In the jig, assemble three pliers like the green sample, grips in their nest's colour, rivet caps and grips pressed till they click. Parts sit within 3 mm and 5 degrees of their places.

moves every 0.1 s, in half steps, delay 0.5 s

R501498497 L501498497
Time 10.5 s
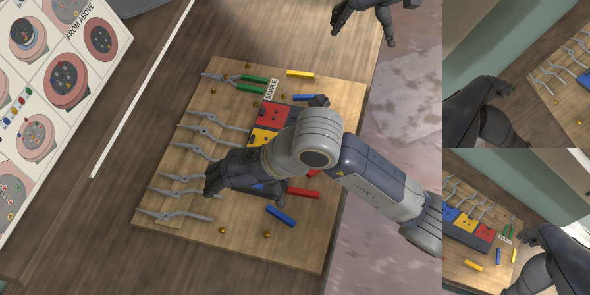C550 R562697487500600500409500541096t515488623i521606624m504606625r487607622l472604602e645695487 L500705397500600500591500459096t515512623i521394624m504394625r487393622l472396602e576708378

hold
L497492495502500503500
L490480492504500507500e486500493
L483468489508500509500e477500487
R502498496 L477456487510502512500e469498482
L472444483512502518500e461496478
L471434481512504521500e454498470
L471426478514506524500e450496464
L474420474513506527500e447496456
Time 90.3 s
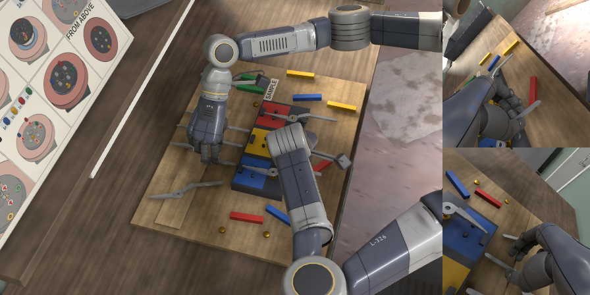C550 R483757460500600500468500405018t515530624i524563625m506563626r490540566l478539560e561711510 L530755446495600502464500407002t514463624i523446625m504447626r490457556l478458551e524699345

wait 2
L503500501
L504502503499502498500
L503506501t500483494m501512494
L503508501
L503510501
L503512501
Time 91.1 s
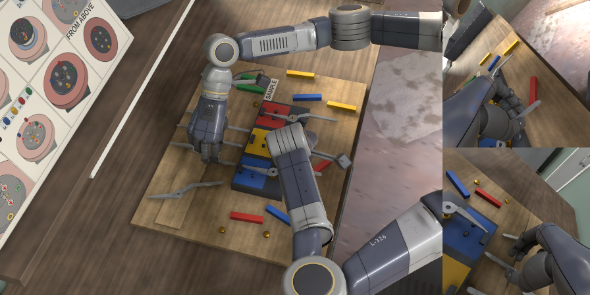C550 R483757460500600500468500405018t515530624i524563625m506563626r490540566l478539560e561711511 L530755446495600502464500407002t514463624i523446625m504447626r490457556l478458551e524699345

L502512499t500482493i499507497m498510494e500502500
L502510499
L502506499
L503502501
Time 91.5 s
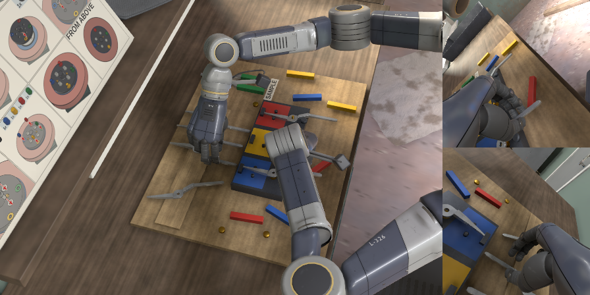C550 R483757460500600500468500405018t515530624i524563625m506563626r490540566l478539560e561711511 L530756446496600501463500407002t514464624i523446625m507447626r490457556l478458551e524700346

hold
hold
Lt500491497i499503499m500506497
Lt499500500i500501500m500501500
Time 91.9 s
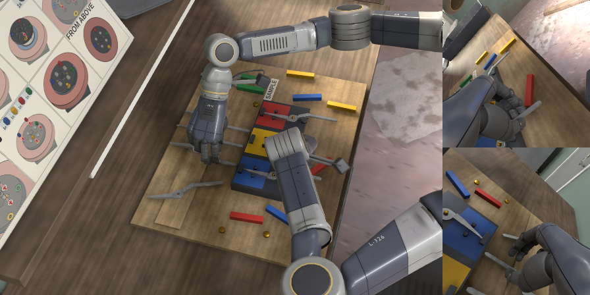C550 R483757460500600500468500405018t515530624i524563625m506563626r490540566l478539560e561711511 L530758446496600501463500407002t514464624i524447625m507447626r490457556l478458551e524701346

Lt500501500i500498500m500498500
Lt500502500i500497500m500497500
Lt500503500i500496500m500496500
Lt500506500i500493500m500491500r500501502l500501501
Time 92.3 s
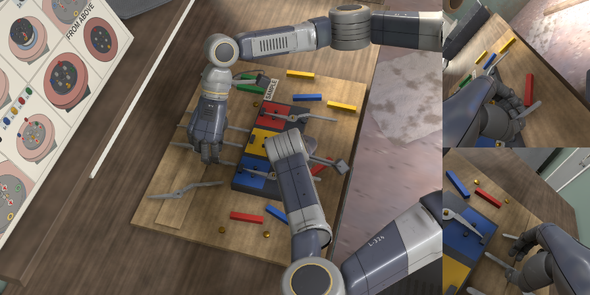C550 R483757460500600500468500405018t515530624i524563625m506563626r490540566l478539560e561711511 L530759446496600501463500407002t514464624i524447625m506447625r490457556l478458551e524701346

Lt500504500r500503503l500500503
Lt501501500r500502506l500501504
Li500498501r500501504
Lr500500503l501502505
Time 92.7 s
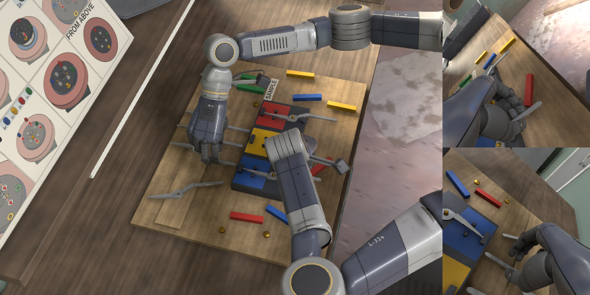C550 R483757460500600500468500405018t515530624i524563625m506563626r490540566l478539560e561711511 L530759446496600501463500407006t514466624i524445625m506445626r490457556l478458551e524701346

L502494499r500500502l501502503
L503484501r500500502l501501503
L503476501r500500502l500500502
L503474501r500500502
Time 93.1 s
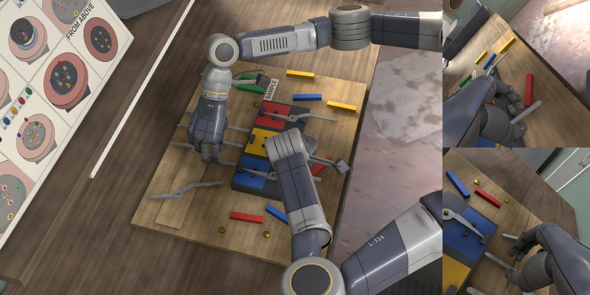C550 R483757460500600500468500405018t515530624i524563625m506563626r490540566l478539560e561711511 L530759446496600501463500407018t514471624i524438625m506437626r490460559l478459554e524701346

L502478499r500500502l500500501
Lr500500502
hold
hold
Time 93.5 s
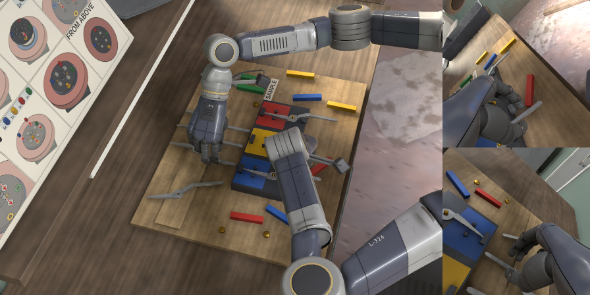C550 R483757460500600500468500405018t515530624i524563625m506563626r490540566l478539560e561711511 L530758446495600501463500407018t515470625i524437626m506436626r490460563l479461558e524701346

R504508500
R504516500498498501500
R503522501
R503520501
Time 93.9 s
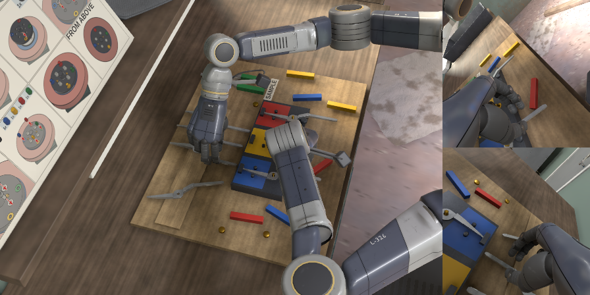C550 R483757460500600500468500405018t515530624i524563625m506563626r490540566l478539560e561711511 L530753446495600501463500407018t515470625i524437626m506436626r490460565l479461560e523699345

R503516501
R503510501
hold
hold
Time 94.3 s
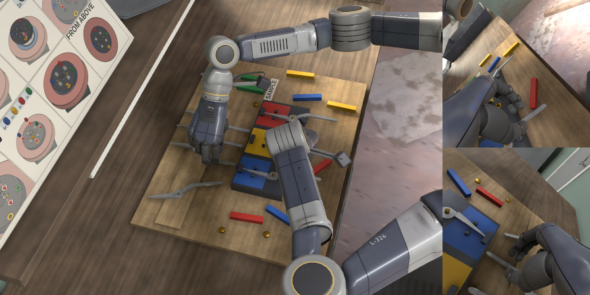C550 R483758460500600500468500405018t515530624i524563625m506563626r490540566l478539560e561712511 L530753446496600501463500407018t515470625i524437626m506436626r490460566l479461560e523699346

hold
Lt500501500i500497500m500501499
Lt500510502i499487502m499507494
Lt499525502i496472502m499519476
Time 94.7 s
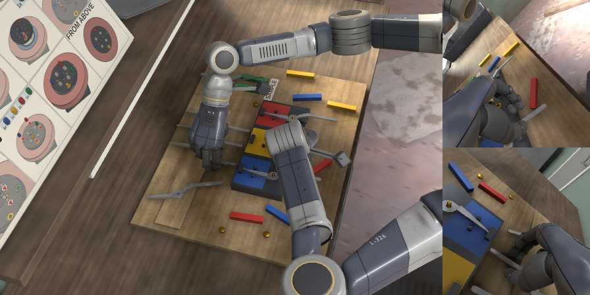C550 R483763460500600500469500405018t515530624i524563625m506563626r490540566l478539560e561714510 L530754446496600501463500407018t515470625i524437626m506436626r490460566l479461560e523699346

Lt500536500i493465499m499517462
Lt500533497i493471496m501509461
Lt501520496i495484496m501501475
Lm501500488
Li499498499m500501495
